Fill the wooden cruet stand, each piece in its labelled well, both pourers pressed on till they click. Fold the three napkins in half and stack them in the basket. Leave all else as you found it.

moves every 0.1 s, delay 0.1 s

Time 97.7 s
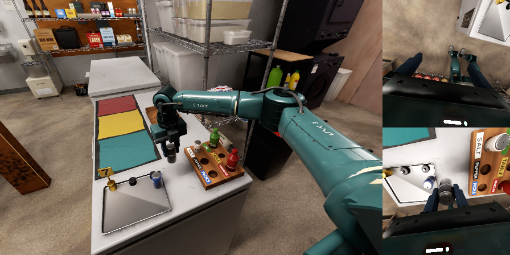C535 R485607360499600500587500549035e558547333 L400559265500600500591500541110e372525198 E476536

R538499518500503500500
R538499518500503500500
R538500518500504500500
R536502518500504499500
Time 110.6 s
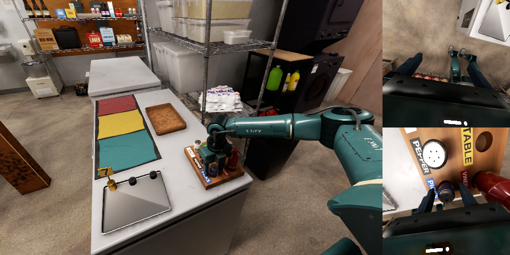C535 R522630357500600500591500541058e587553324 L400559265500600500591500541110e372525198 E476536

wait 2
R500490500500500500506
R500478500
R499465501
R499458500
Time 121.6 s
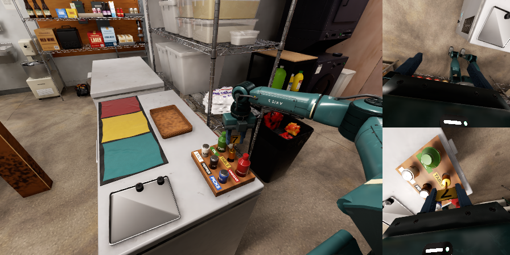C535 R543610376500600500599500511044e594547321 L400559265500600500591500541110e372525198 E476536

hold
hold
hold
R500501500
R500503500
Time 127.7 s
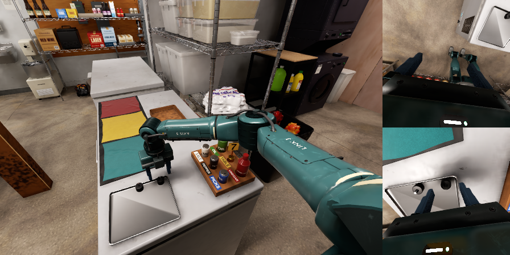C535 R470629351500600500591500541062e541559331 L400559265500600500591500541110e372525198 E476536

R501502500500500500494
R500505501
R500509501
R500511500
R501512500501500500500
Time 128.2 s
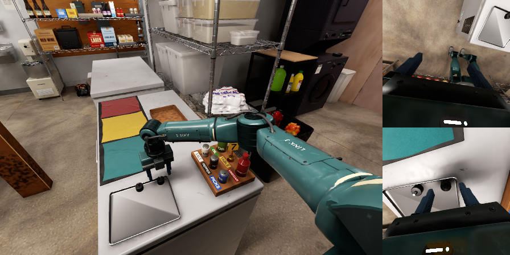C535 R470632351500600500591500541061e540561330 L400559265500600500591500541110e372525198 E476536

R500512500
R500510500500500500494
R500509500
R500507500500500500494
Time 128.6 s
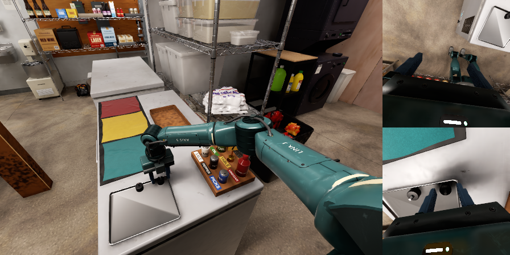C535 R470637351500600500591500541050e540563330 L400559265500600500591500541110e372525198 E476536

R500505500
R500502500
hold
hold
R500501500500500500460
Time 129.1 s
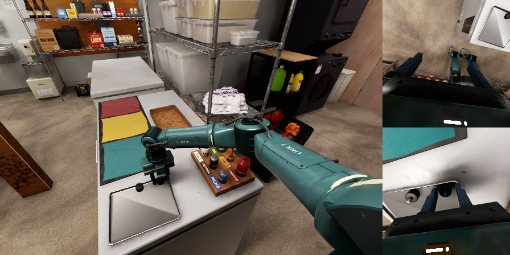C535 R470638351500600500591500541044e539563329 L400559265500600500591500541110e372525198 E476536

R500501500500500500460
R499501500500500500465
hold
hold
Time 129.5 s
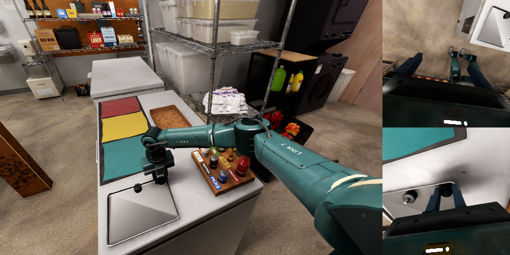C535 R470638352501600501591499541028e539563329 L400559265500600500591500541110e372525198 E476536

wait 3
R500492499
R499481499
R499469501500500501500
R500462500
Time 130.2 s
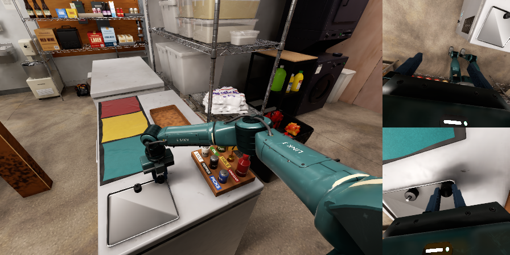C535 R470633351500600501591500541028e541560330 L400559265500600500591500541110e372525198 E476536

R500459500
R499459500499500500500
R500459500
R503459501
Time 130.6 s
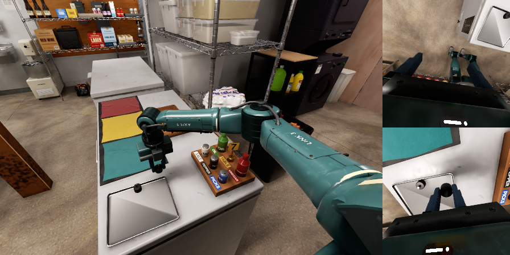C535 R470616351499600500591500541028e543552332 L400559265500600500591500541110e372525198 E476536

R509462506500501500500e509478503
R516468510499502500500
R525478516499505500500
R531487519500508500500
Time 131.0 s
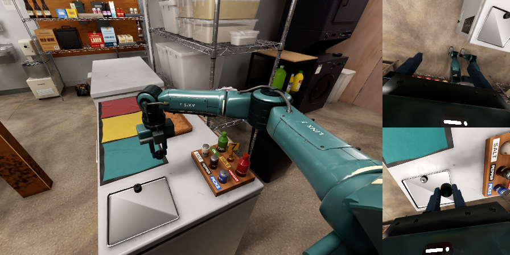C535 R475601354499600500592501540028e549544333 L400559265500600500591500541110e372525198 E476536

R534494521500509500500
R535497522500508500500
R535499522500507500500
R535499521500507499500
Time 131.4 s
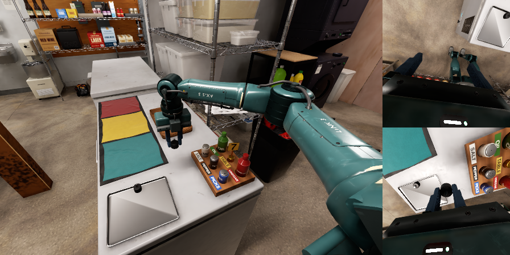C535 R489598363499600500596501528028e560544333 L400559265500600500591500541110e372525198 E476536

R535499521500508499500
R535499522500508500500
R535499522500508500500
R535499522500507500500
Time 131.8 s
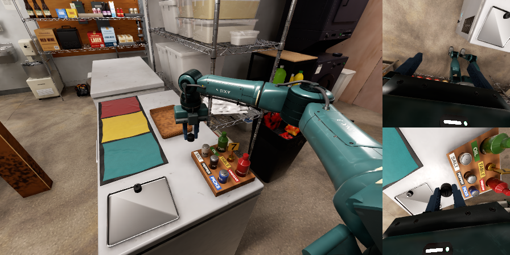C535 R503598373499600500599501517028e568543332 L400559265500600500591500541110e372525198 E476536

R535499522501507500500
R535499522501507500500
R535499521500507499500
R535499521500508499500
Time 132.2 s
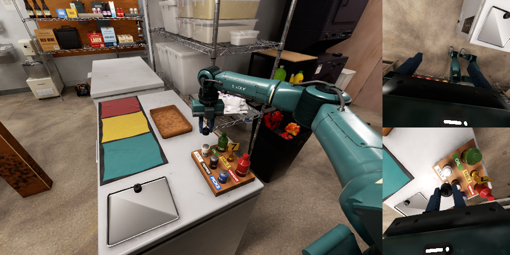C535 R518597382499600500600501507028e574543330 L400559265500600500591500541110e372525198 E476536

R535499522500509500500
R533502521500509500500
R527509516500506500500
R519515512
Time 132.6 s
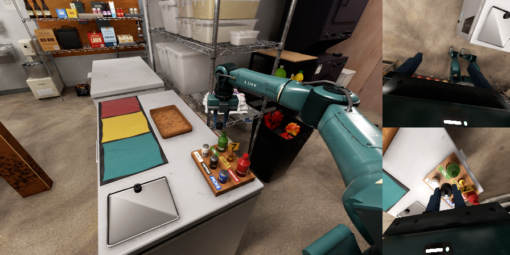C535 R532598391499600500600501495028e576544330 L400559265500600500591500541110e372525198 E476536

R510516506
R503514502
R500509500
hold
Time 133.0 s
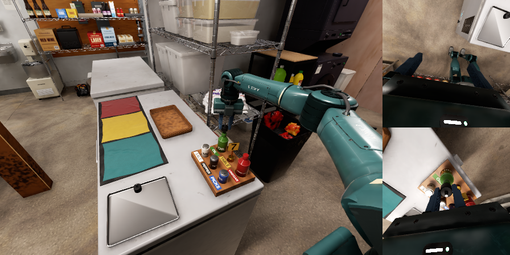C535 R536604393499600500600501494028e576546329 L400559265500600500591500541110e372525198 E476536

hold
hold
R500501500
R501502500
R502504501
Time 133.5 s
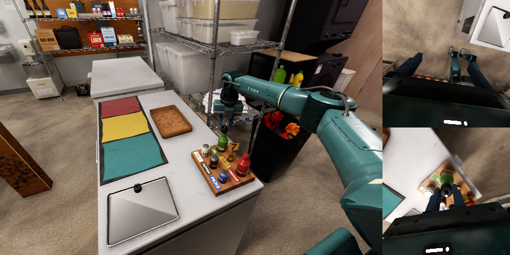C535 R536605393499600500600501494028e576546329 L400559265500600500591500541110e372525198 E476536

R502505501500501499500
R500506500
R500506500
R500505500
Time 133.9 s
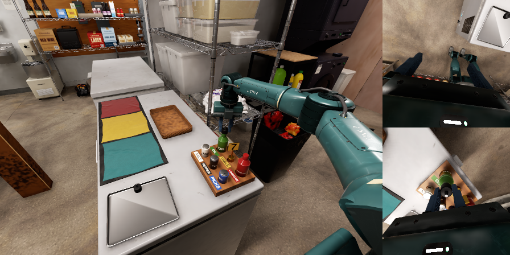C535 R536607394500600500600500493028e576547330 L400559265500600500591500541110e372525198 E476536

R500505500
R500505500
R500506500
R500505500
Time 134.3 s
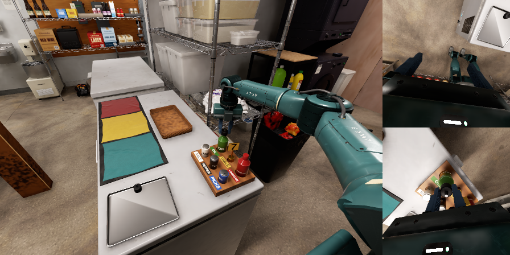C535 R536609394500600500600500493028e575548330 L400559265500600500591500541110e372525198 E476536

R500504500
R500505500
R500506500
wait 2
R501507500
R501508500
R501509500
R501510500
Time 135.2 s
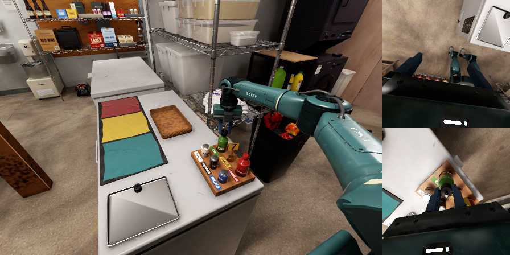C535 R536609394500600500600500493028e575548330 L400559265500600500591500541110e372525199 E476536

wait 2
R501510500
R501511500
R501512500
R501513500
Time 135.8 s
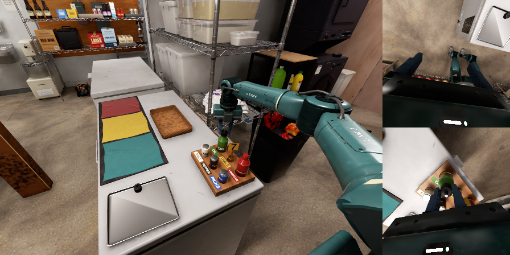C535 R536610394500600501600500493028e575549330 L400559265500600500591500541110e372525199 E476536

hold
hold
R501510500
R501508500
R501505500
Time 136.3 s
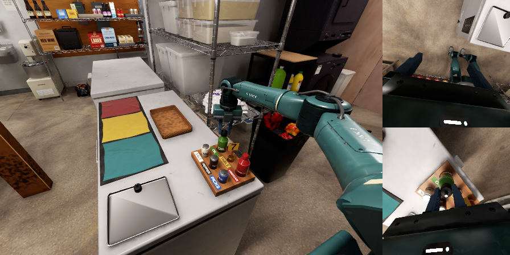C535 R536610394500600501600500493028e575549330 L400559265500600500591500541110e372525199 E476536

R501503500
R501500500
R501498499
R501496499
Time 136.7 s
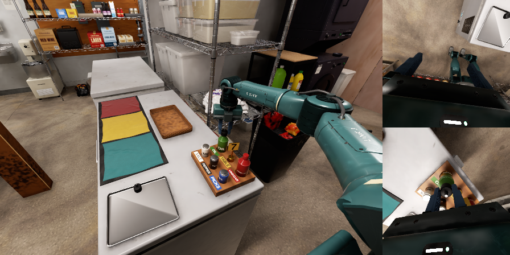C535 R536609393500600500600500493028e576548329 L400559265500600500591500541110e372525198 E476536

R500494500
R500494500
hold
hold
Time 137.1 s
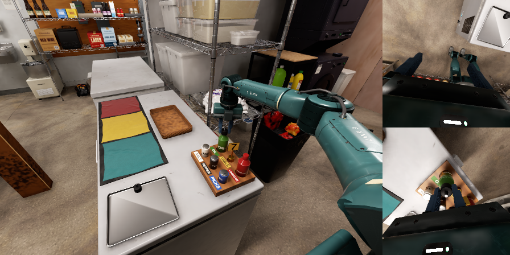C535 R536608393500600500600500493028e576548329 L400559265500600500591500541110e372525198 E476536

hold
R501501500
R501503500
R500504500
R500504500
hold
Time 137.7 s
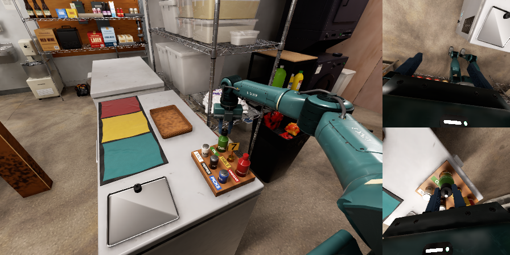C535 R536609394500600500600500493028e576548329 L400559265500600500591500541110e372525198 E476536

hold
hold
R500500500500500500518
hold
hold
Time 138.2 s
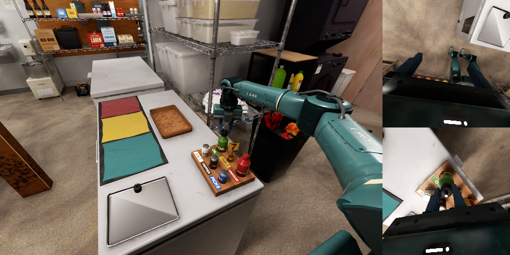C535 R536610394500600500600500493033e576548330 L400559265500600500591500541110e372525198 E476536

hold
hold
hold
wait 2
R500490500
